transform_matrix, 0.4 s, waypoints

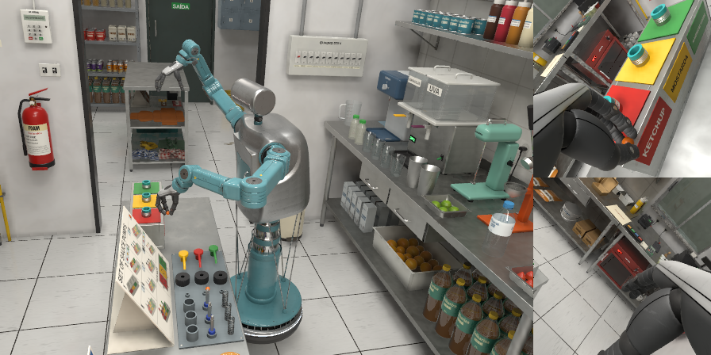R 403 -408 487, 0 0 -100, 100 0 0, 96, tips 15 -12 123, 21 106 124, 4 106 125. L 510 188 145, -1 0 -100, -81 59 0, 7, tips 15 -36 125, 24 -56 126, 6 -60 125. Base. Camera 731 1739 1039, -34 -84 -42, -94 34 8
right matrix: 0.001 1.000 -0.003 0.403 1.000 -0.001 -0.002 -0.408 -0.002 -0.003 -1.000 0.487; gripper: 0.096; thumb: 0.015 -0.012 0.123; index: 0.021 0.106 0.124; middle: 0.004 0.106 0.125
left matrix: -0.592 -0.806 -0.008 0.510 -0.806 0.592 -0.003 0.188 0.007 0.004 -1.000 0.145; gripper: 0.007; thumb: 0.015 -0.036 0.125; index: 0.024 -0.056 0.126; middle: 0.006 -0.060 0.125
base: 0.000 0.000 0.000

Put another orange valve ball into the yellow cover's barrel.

right matrix: 0.001 1.000 -0.003 0.403 1.000 -0.001 -0.001 -0.408 -0.001 -0.003 -1.000 0.487
left matrix: -0.592 -0.806 -0.004 0.555 -0.806 0.592 -0.006 0.075 0.007 0.000 -1.000 0.169; gripper: 0.000; thumb: 0.016 -0.047 0.121; index: 0.023 -0.050 0.123; middle: 0.006 -0.054 0.123
